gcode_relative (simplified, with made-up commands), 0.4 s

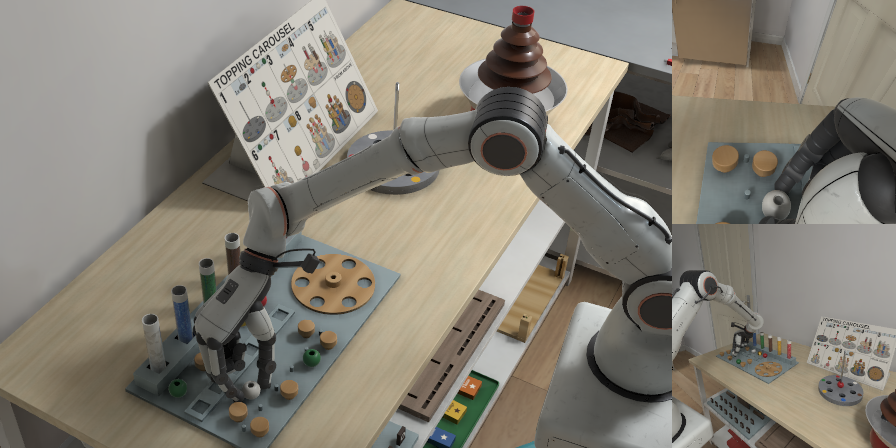R 644 267 30, -31 19 -93, 55 84 -1, 13, tips 22 42 177, 22 90 178, 9 61 106, -14 57 94, -30 56 85. Base. Camera 114 1178 1290, 29 -70 -66, -92 -39 0

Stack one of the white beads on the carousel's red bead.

G91 G1 X-0.1 Y0.3 Z2.9 A0.0 B0.0 C0.0 S0.0
M100 (thumb) 0.1 7.3 -1.8
M100 (index) 1.8 -7.0 -1.9
M100 (middle) 0.2 -0.1 -7.4
M100 (ring) 0.1 0.0 -5.8
M100 (little) 1.3 1.0 -6.1
